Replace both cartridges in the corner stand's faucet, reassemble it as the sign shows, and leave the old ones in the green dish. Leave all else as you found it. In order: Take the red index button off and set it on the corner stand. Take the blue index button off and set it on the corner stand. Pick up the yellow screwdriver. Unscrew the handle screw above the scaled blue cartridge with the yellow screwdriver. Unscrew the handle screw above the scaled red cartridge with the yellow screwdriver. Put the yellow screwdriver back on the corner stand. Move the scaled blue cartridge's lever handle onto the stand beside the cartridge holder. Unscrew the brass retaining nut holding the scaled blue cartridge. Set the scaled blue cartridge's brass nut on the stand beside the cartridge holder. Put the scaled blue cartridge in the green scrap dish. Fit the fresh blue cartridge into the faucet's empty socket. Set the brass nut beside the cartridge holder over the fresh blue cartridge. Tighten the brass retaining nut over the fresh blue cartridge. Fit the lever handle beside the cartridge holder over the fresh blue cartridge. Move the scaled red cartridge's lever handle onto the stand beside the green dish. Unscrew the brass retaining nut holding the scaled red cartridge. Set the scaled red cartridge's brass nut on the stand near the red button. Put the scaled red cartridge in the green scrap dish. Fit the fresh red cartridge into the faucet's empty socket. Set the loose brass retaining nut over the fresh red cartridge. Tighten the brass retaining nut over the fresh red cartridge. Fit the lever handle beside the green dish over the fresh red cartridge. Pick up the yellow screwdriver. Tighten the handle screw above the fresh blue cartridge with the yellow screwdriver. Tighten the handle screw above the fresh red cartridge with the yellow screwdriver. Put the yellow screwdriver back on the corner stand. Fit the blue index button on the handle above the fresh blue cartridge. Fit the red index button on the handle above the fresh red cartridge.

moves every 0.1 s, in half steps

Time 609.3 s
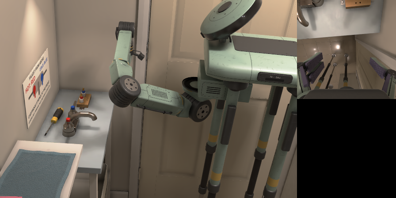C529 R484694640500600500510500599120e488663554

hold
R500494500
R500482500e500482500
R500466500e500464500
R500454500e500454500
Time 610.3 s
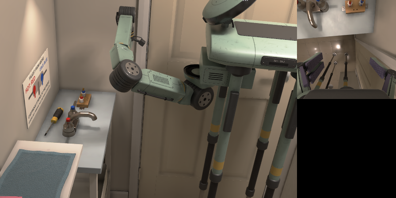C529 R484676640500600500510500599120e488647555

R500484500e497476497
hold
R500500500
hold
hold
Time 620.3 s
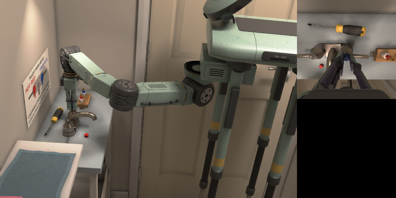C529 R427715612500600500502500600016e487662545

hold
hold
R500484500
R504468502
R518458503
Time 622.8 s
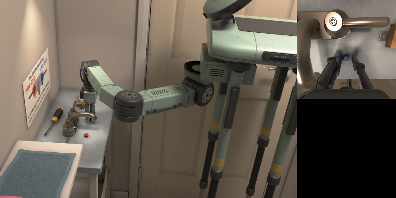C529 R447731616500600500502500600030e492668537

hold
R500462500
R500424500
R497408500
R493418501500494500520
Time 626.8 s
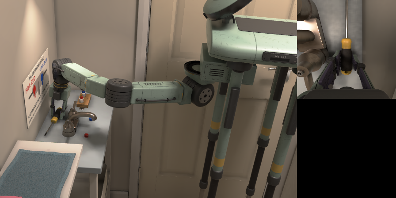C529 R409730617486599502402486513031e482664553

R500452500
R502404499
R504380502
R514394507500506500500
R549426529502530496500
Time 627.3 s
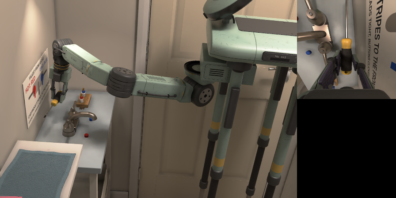C529 R411706619486599503403485518031e484653554

R590464550503554492500
R610488561507566489500
R618502565507570486500
R618508565504572486500
R622506566501572486500
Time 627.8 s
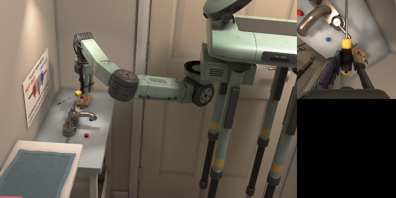C529 R442704636501599512431492572031e486654550

R624504568501572486500
R621506565500570487500
R622506566498572486500
R614510563495568485500
R591534551495556488500
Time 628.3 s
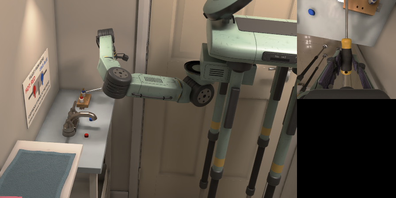C529 R474706653518598503489499599031e480658561

R561560535496540493500
R526570518500520497500
R504564505
R497546500
R497528500500500500500
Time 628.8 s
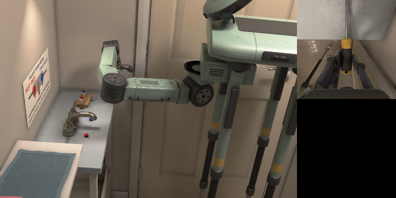C529 R479722656521598500502500600031e476666566

R498514501
hold
hold
hold
R497498500
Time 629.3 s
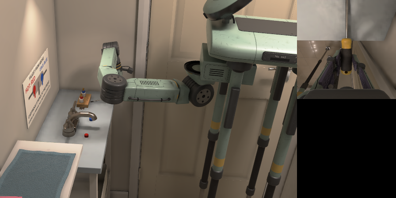C529 R479723656521598500502500600031e476667567

R494498500
R492498499
R492500499
R500500500
hold
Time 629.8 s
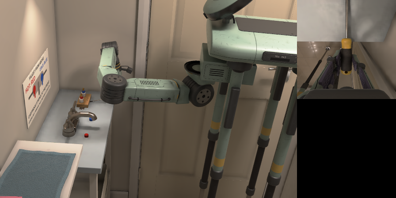C529 R478723656521598500502500600031e476667567

hold
hold
hold
hold
R500500500500500500507
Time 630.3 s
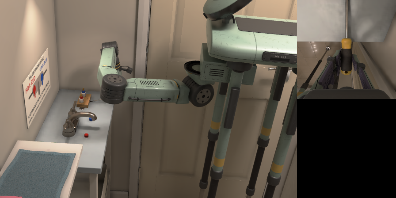C529 R478723656521598500502500600031e476667567

hold
hold
R497492500500500503500
R493480501
R487468500501500504500
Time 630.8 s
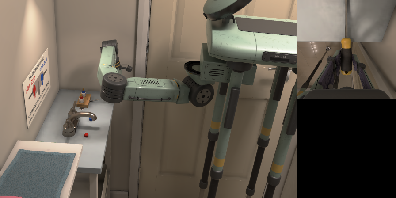C529 R477720656520598500502500600031e476666567

R482460500500498506500
R473454499499498508500
R467450502499500508500
R462450501501500510500
R457452499501500510500
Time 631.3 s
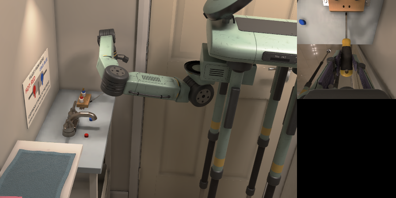C529 R469707656514599500502500600031e477659568

R452456499501500510500
R448462500498500510500
R443466501498500510500
R442474500501500510500
R439480499501498510500
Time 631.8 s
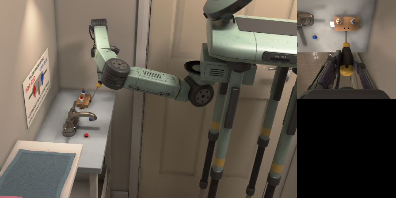C529 R455697656507600500502500600031e478654571

R439486499499498508500
R443492501499500508500
R450496500499500508500
R459500501499500508500
R469502500
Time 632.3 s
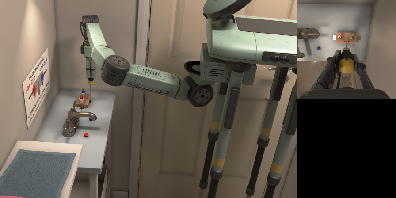C529 R442695657501600500501500600031e477652575

R482502500
hold
R497502500
R499502498501500502490
R500502500
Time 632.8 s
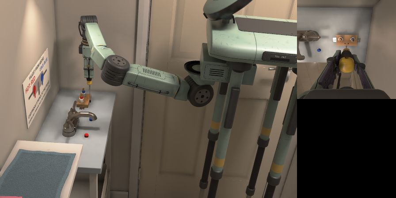C529 R441695656500600500501500600031e477652576

hold
hold
hold
hold
R500478500
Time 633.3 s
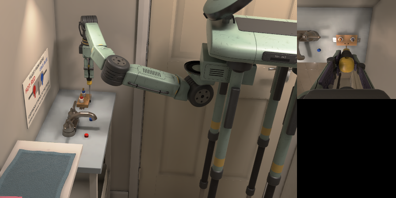C529 R441694657500600500501500600031e477652576

R500452500
R500426500
R500412500
R498406491500504500500
R492414475498508501500
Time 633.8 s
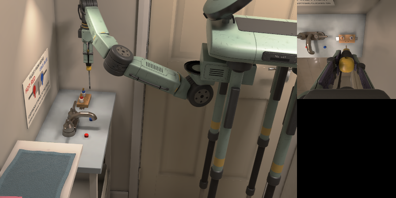C529 R440673655500600500504500600031e479643579

R481450435498520501500
R467482394500534500500
R460500373500542497500
R460502373499542498500
R464504381498540501500
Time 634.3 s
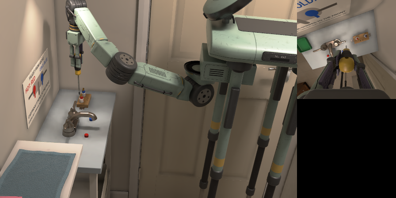C529 R431669626500600500536500593031e483644564

R468508388498538501500
R478524424500526500500
R492536475e509506477
R499532498e509490489
R500518500e508490494
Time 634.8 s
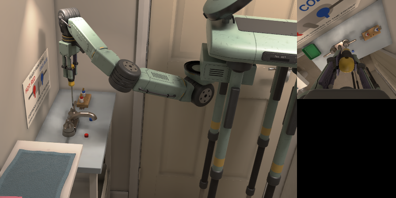C529 R427675613500600500550500587031e487646553

R500508500e503496497
R500504500500500500500
hold
hold
R501502502
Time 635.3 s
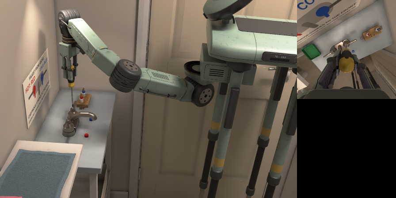C529 R427676613500600500550500587031e488646553

R501506502
R500510500
R500512500
R500508500
hold
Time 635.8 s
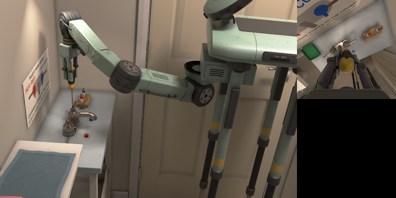C529 R427678613499600500550501587031e488647552

hold
R499506498502452499500
R499506498502402499500
R497506500502386499500
R497506500499384498500
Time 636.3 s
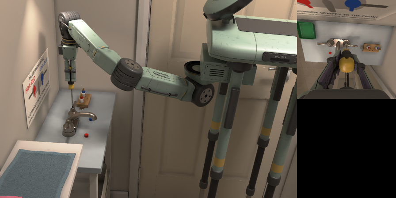C529 R427678613500600500485500599031e489644552

R499504498500382500500
R499504498500382500500
R499504498502386499500
R499504498500386500500
R502504499500382500500e507486499
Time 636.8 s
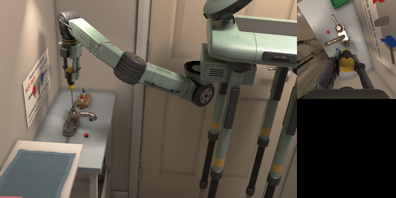C529 R427678612500600500405500531031e492638553

R502504499500382500500
R502504499500384500500e503498497
R502504499500384500500e497508497
R502504499502384499500
R500504500502384499500e500504497
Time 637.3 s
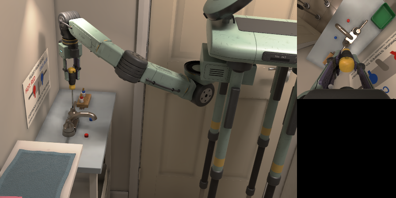C529 R427678612500600500429500430031e493636553

R500504500500384500500
R501504502500386500500e497506497
R503504500501384502500
R500504500501384502500e500504497
R500504500500384500500e499506498
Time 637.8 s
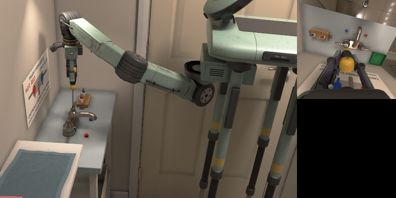C529 R428678612500600500531500405031e493637552

R500504503500386500500e497506500
R501504502500386500500e499504498
R498504501500386500500e500500500
R498504501500386500500e497504500
R498504501500386500500
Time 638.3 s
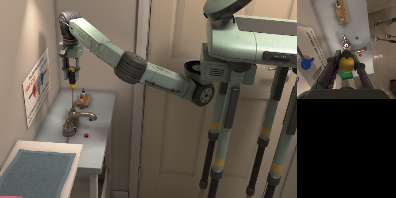C529 R428678613500600500599500483031e492637552

R498504501500388500500
R498502501500394500500
R500496500500438500500
R500488500500494500500
R500486500499552498500
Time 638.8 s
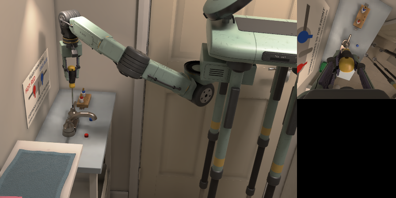C529 R428676613500600500594500533031e494633554

R500492500499594498500
R502500499500612500500
R500500497500612500500
R500498497500612500500e486532493
R502500499500614500500
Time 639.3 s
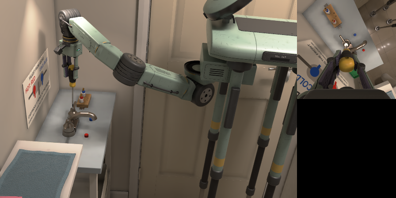C529 R428676612500600500576500435031e491639553

R499502498500616500500e493516498
R499500498500614500500
R500498500500612500500
R500500500500612500500
R499502498500614500500
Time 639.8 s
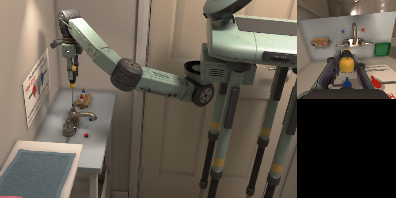C529 R428676612500600500479500402031e489644552

R497500500500616500500
R497500500500614500500e501496502
R497500500498614501500
R500500500500614500500
R498502501500614500500e501494502
